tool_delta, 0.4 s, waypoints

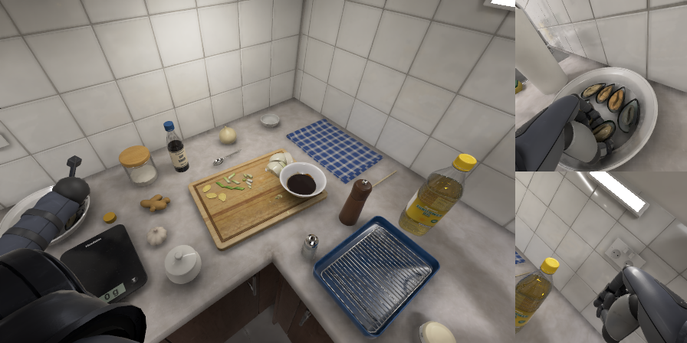R 524 334 266, 24 91 32, 56 -40 73, 0, tips 21 44 80, 17 48 125, 6 44 74, -10 40 66, -22 39 60. L -572 630 421, -10 95 30, 98 3 22, 16, tips 17 -26 124, 15 -71 126, 6 -43 66, -9 -40 59, -21 -40 53. Base. Head 25 46. Camera 651, 0 72 70, 100 0 0

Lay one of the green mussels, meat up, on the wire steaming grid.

R501500500t500500500i500499500m500500501r500500500l500500500 L507500481500500500485t499495499i501509498m500500498r499499499l500499499 B500500500 E500500
